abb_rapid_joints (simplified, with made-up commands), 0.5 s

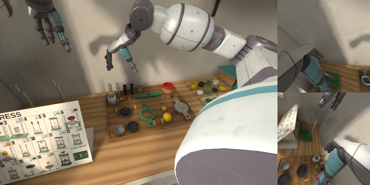R joints 41 83 -1 123 81 -76 18, 577 -436 319, -7 -6 -100, 96 27 -8, 119, tips 21 -14 152, 30 130 154, 6 130 155. L joints 125 0 -76 82 60 -98 76, 739 -260 454, 0 0 -100, -100 0 0, 119, tips 22 14 152, 30 -130 154, 6 -130 154. Torso joints 451. Base. Head -52 42. Camera 182 -66 636, 46 -59 -66, -79 -62 0
T_ROB_R: MoveAbsJ [41.0,83.4,-0.5,123.4,80.7,-75.7,17.7], v10, fine, tool0;
T_ROB_R: g_MoveTo 119.0;
T_ROB_R: Set_thumb [21.3,-13.6,151.9];
T_ROB_R: Set_index [30.0,129.6,153.6];
T_ROB_R: Set_middle [5.7,130.3,154.5];
T_ROB_L: MoveAbsJ [125.0,0.4,-76.0,81.7,60.1,-98.2,75.7], v10, fine, tool0;
T_ROB_L: g_MoveTo 119.0;
T_ROB_L: Set_thumb [21.6,13.6,151.9];
T_ROB_L: Set_index [29.9,-129.7,153.6];
T_ROB_L: Set_middle [5.8,-130.2,154.5];
Set_torso [451.4];
Set_base [0.0,0.0,0.0];
Set_head [-52.0,41.6];

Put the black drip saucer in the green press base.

T_ROB_R: MoveAbsJ [51.3,84.1,-14.1,122.8,85.4,-73.6,7.3], v150, fine, tool0;
T_ROB_L: MoveAbsJ [124.8,0.4,-76.1,81.7,60.1,-98.0,75.8], v10, fine, tool0;
Set_torso [453.3];
Set_base [0.0,0.3,0.0];
